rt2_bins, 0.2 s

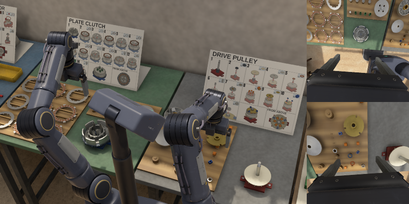R 429 -133 137, -1 -1 -100, 0 -100 1, 110. L 323 391 357, 0 0 -100, 0 -100 0, 110. Base. Camera -654 -397 1432, 65 30 -70, 37 -93 -6

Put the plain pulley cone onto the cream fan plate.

0 136 165 120 128 127 126 0 128 128 128 128 128 128 0 128 128 128
